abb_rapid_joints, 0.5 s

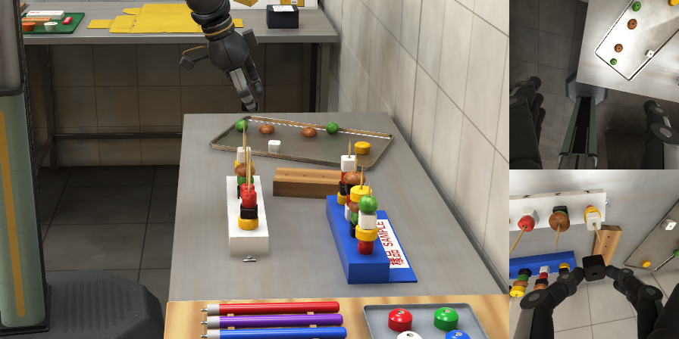R joints 93 105 -101 105 -60 2 7, 411 -591 227, 38 8 -92, 10 99 12, 25, tips 0 -21 144, 23 103 128, 0 21 147, -23 33 147. L joints 127 1 -110 92 -70 36 -89, 483 -55 404, 0 0 -100, 0 -100 0, 126, tips 0 76 145, 23 -74 147, 0 -74 147, -23 -74 147. Torso joints 849. Base. Camera 111 -2166 717, 18 91 -37, 98 -19 0
T_ROB_R: MoveAbsJ [93.5,105.0,-101.4,105.0,-59.8,1.5,6.8], vmax, fine, tool0;
T_ROB_R: g_MoveTo 24.6;
T_ROB_R: Set_thumb [0.0,-21.0,144.2];
T_ROB_R: Set_index [23.0,103.1,128.2];
T_ROB_R: Set_middle [0.0,21.3,146.6];
T_ROB_R: Set_ring [-23.0,32.9,146.8];
T_ROB_L: MoveAbsJ [126.5,1.2,-109.8,92.1,-69.6,35.8,-89.0], vmax, fine, tool0;
T_ROB_L: g_MoveTo 126.1;
T_ROB_L: Set_thumb [0.0,75.7,144.9];
T_ROB_L: Set_index [23.0,-74.0,146.6];
T_ROB_L: Set_middle [0.0,-74.0,146.6];
T_ROB_L: Set_ring [-23.0,-74.0,146.6];
Set_torso [849.0];
Set_base [0.0,0.0,0.0];

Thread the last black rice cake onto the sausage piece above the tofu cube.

T_ROB_R: MoveAbsJ [93.6,103.9,-102.0,85.4,-60.7,9.5,-7.5], vmax, fine, tool0;
T_ROB_R: g_MoveTo 9.7;
T_ROB_R: Set_thumb [0.0,-17.5,143.2];
T_ROB_R: Set_index [23.0,103.2,128.1];
T_ROB_R: Set_middle [0.0,16.1,145.2];
T_ROB_R: Set_ring [-23.0,33.2,146.7];
T_ROB_L: MoveAbsJ [126.5,1.3,-109.8,92.2,-69.7,35.8,-89.1], vmax, fine, tool0;
